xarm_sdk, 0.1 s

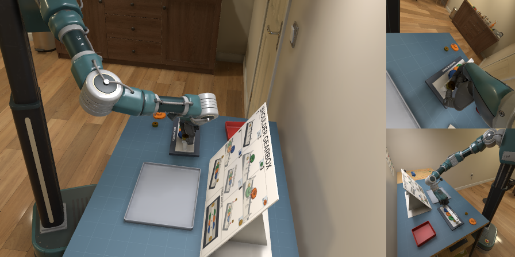R 434 -330 60, -1 0 -100, -2 100 0, 11, tips 17 28 107, 17 65 108, 6 43 74, -10 40 66, -21 40 59. Base. Camera 85 -1275 801, 30 77 -57, 94 -32 7
arm.set_servo_cartesian([433.9, -329.5, 60.4, 179.9, -0.3, -178.8])
arm.set_gripper_position(100)
arm.move_thumb(17.1, 28.0, 106.7)
arm.move_index(17.4, 65.3, 107.7)
arm.move_middle(5.7, 43.1, 73.8)
arm.move_ring(-9.7, 40.5, 66.4)
arm.move_little(-20.8, 39.5, 59.5)
base.move(0.0, 0.0, 0.0)

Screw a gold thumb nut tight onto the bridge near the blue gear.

arm.set_servo_cartesian([433.6, -329.5, 60.8, 179.9, -0.3, -178.8])
arm.set_gripper_position(73)
arm.move_thumb(18.0, 30.9, 104.9)
arm.move_index(18.6, 60.3, 106.1)
arm.move_middle(6.2, 43.5, 73.3)
arm.move_ring(-9.7, 40.5, 65.4)
arm.move_little(-21.1, 39.5, 59.3)
